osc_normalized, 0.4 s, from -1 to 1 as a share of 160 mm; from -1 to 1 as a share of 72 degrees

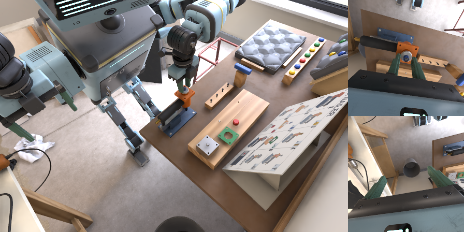R 340 -344 363, 0 0 -100, 0 100 0, 110. L 395 79 175, -1 0 -100, 0 100 0, 29. Base. Camera 787 -312 768, -45 37 -82, 71 69 -8

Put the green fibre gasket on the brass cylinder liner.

[0.000, 0.000, 0.000, 0.000, 0.000, 0.000, -1.00, 0.053, 0.000, 0.120, 0.000, 0.000, 0.000, -0.25, 0.000, 0.000, 0.000]
